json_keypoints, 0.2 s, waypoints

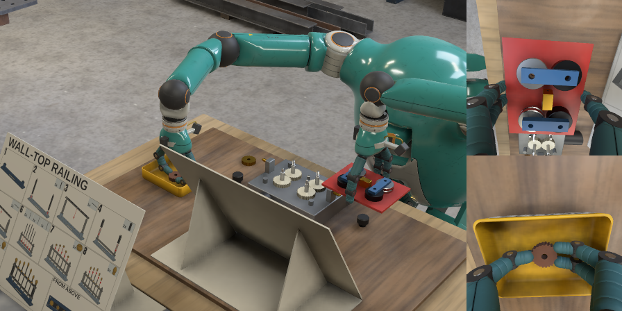R 634 -260 15, 1 0 -100, -15 99 0, 27, tips 0 -23 129, 12 20 130, -12 21 130. L 434 178 138, 0 1 -100, 99 15 1, 111, tips 0 65 146, 12 -63 147, -12 -63 147. Base. Camera 1591 1067 1082, -56 -65 -52, -76 65 1
{"right": {"points": [632.8, -259.6, 135.1, 637.4, -282.7, 15.2, 630.5, -236.4, 15.1], "thumb": [0.0, -23.3, 129.2], "index": [11.5, 20.4, 130.2], "middle": [-11.5, 20.8, 130.2]}, "left": {"points": [433.4, 176.0, 258.1, 498.7, 187.8, 138.6, 369.1, 167.6, 137.7], "thumb": [0.0, 65.2, 146.4], "index": [11.5, -63.0, 147.1], "middle": [-11.5, -63.2, 147.4]}, "base": [0.0, 0.0, 0.000]}

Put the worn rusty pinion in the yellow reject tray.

{"right": {"points": [632.5, -259.6, 134.8, 637.5, -285.5, 14.9, 629.9, -234.0, 14.7], "thumb": [0.0, -27.0, 129.2], "index": [11.5, 23.5, 130.1], "middle": [-11.5, 23.9, 130.2]}, "left": {"points": [433.1, 175.5, 260.5, 491.4, 185.9, 140.8, 375.5, 168.9, 140.2], "thumb": [0.0, 40.8, 148.7], "index": [11.5, -42.4, 149.1], "middle": [-11.5, -45.1, 149.4]}, "base": [-0.7, 0.0, 0.000]}
